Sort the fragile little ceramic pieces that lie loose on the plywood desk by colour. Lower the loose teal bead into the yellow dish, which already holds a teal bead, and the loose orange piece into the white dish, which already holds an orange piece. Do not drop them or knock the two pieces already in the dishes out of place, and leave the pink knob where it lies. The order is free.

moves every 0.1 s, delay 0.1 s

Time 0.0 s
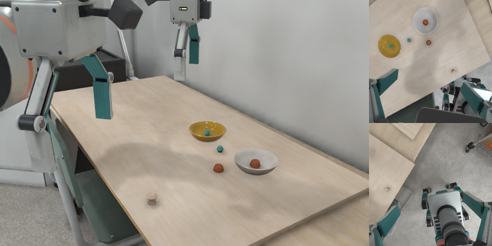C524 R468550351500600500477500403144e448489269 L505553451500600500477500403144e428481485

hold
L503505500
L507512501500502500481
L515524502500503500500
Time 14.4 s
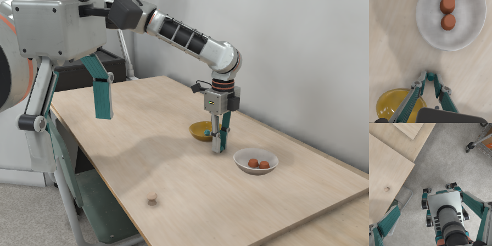C524 R468550351500600500477500403144e448489269 L530618482500600500432500427021e453521494

L500479501
L499462505
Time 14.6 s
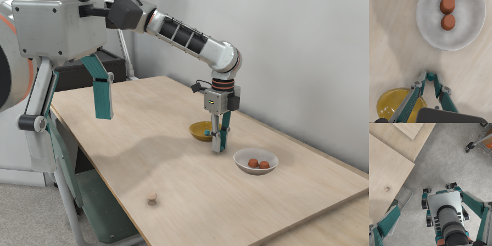C524 R468550351500600500477500403144e448489269 L530617482500600500432500427021e453520494

L497452512
L494456529
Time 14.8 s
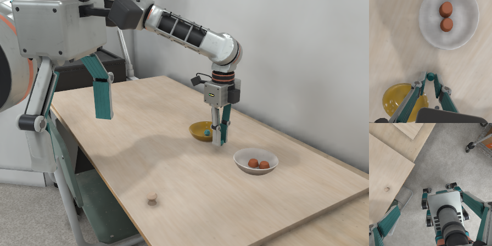C524 R468550351500600500477500403144e448489269 L530611482500600500432500427021e452519495

L491470545
L490494553
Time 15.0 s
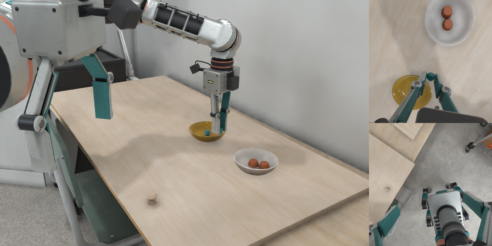C524 R468550350500600500477500403144e448489269 L529603487501600500431501427021e448518497

L490513550
L493524534
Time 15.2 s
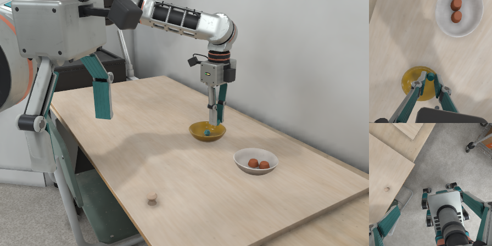C524 R468550351500600500477500403144e448489269 L527602496500600499431500427021e445520499

L496525519
L499518506
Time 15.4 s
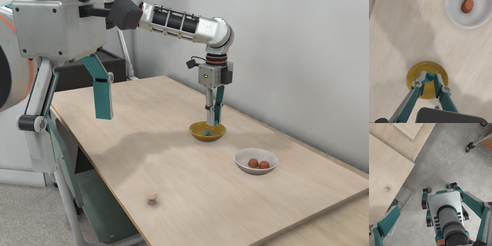C524 R468550351500600500477500403144e448489269 L526606501500600499431499427021e444522500

hold
hold
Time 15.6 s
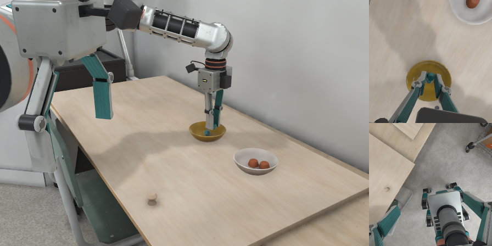C524 R468550351500600500477500403144e448489269 L526610502500600500432500427021e444524500

L500500500
hold
hold
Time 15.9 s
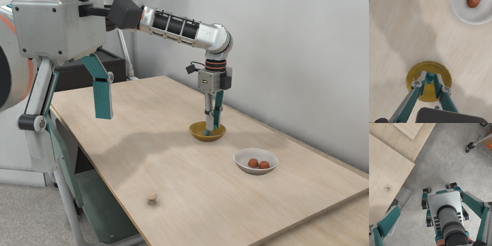C524 R468550351500600500477500403144e448489269 L526610502500600500431500427021e445524500

L500506500
L500512500
L500517500
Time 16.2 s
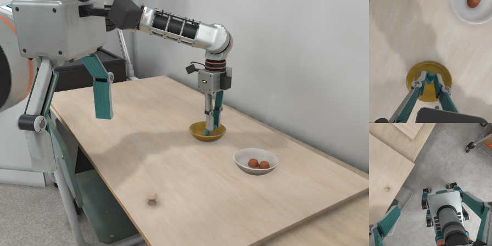C524 R468550351500600500477500403144e448489269 L526610502500600500431500427021e445524500

L500517500
L500513500
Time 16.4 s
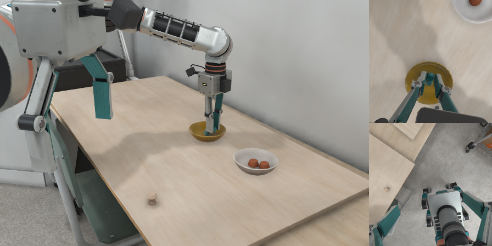C524 R468550351500600500477500403144e448489269 L526613502500600500432500427021e445524500

L499509500
L500505500
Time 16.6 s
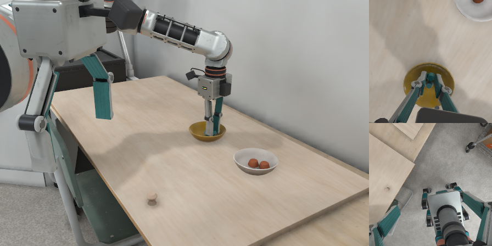C524 R468550351500600500477500403144e448489269 L526615502500600500431500427021e446525499

hold
hold
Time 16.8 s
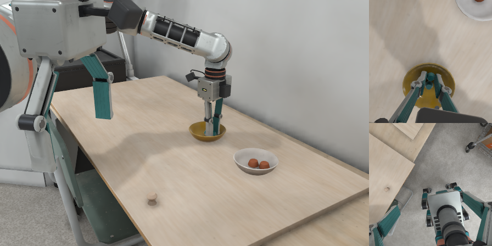C524 R468550351500600500477500403144e448489269 L526616502500600500432500427021e446525499

hold
L500500500500500500506
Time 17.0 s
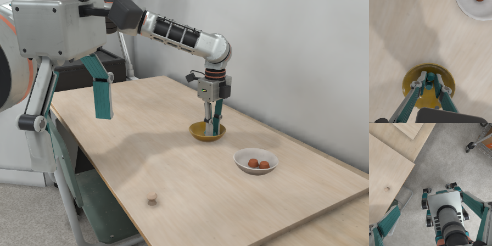C524 R468550351500600500477500403144e448489269 L526617502500600500432500427021e446525499

hold
hold
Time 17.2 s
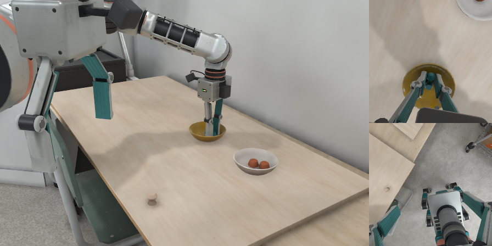C524 R468550351500600500477500403144e448489269 L526617502500600500432500427025e446525499

hold
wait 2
L500493500
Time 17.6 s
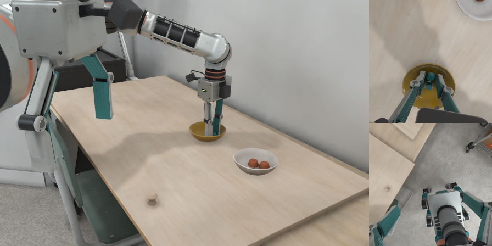C524 R468550351500600500477500403144e448489269 L526617502500600500432500427027e446525499

L500485500
L499472499
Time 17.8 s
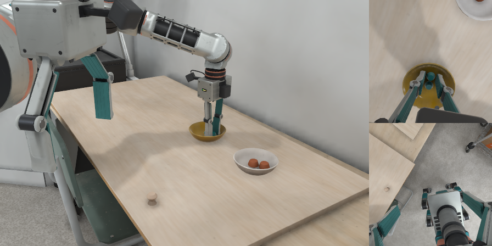C524 R468550351500600500477500403144e448489269 L526616502500600500432500427027e446525499

L498462498500500500540e488498505
L494451495500500500540e485497506
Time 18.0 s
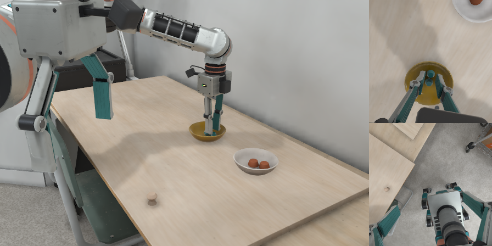C524 R468550351500600500477500403144e448489269 L526611502500600500432500427027e445524500

L490445492500499500540e484498507
L485444487500499501540e481498507
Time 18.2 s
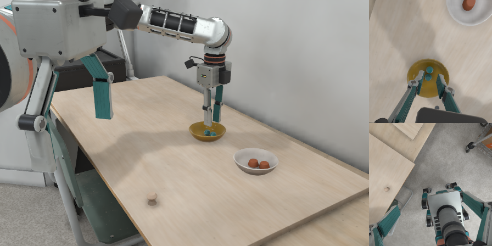C524 R468550351500600500477500403144e448489269 L525603502501600500431500427043e442524501

L483449485500500501540
L483460486500500501540
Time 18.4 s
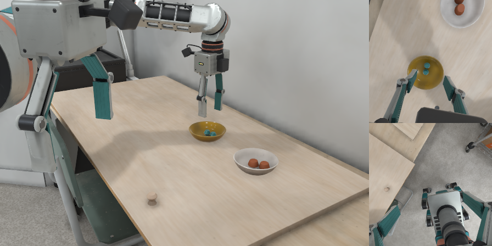C524 R468550351500600500477500403144e448489269 L523594499501600500432501427067e439524503

L487471489500500501540
L491484493500500501540
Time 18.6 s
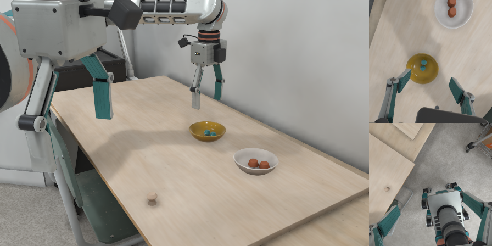C524 R468550351500600500477500403144e448489269 L520587497501600500432501427108e436525504

L495493497500500502532
hold
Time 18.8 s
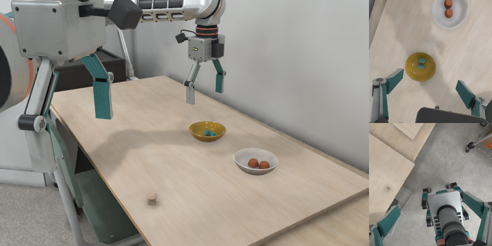C524 R468550351500600500477500403144e448489269 L519584496501600500432501427137e435526504

L499500500500500501500
L500500500
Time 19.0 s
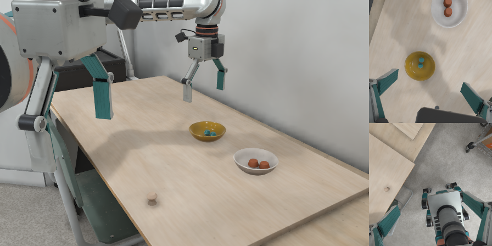C524 R468550351500600500477500403144e448489269 L518584496500600500432500427144e435525504

hold
hold
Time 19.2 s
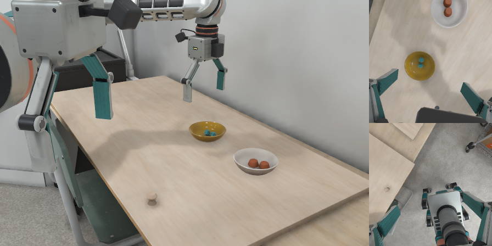C524 R468550351500600500477500403144e448489269 L518584496500600500432500427144e435525504

hold
hold
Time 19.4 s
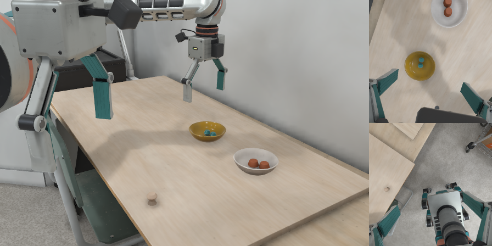C524 R468550351500600500477500403144e448489269 L518584496500600500432500427144e435525504

hold
hold
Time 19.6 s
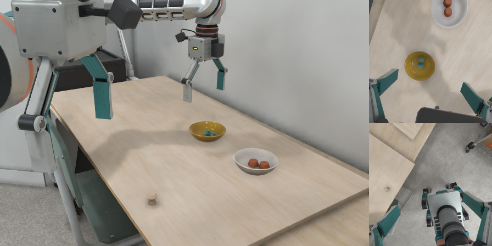C524 R468550351500600500477500403144e448489269 L518584496500600500432500427144e435525504

hold
hold
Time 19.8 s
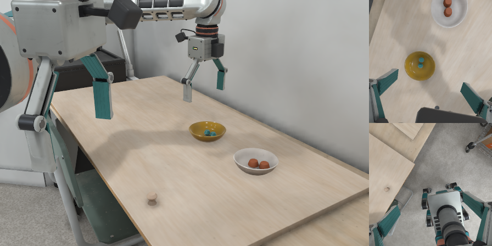C524 R468550351500600500477500403144e448489269 L518584496500600500432500427144e435525504

done
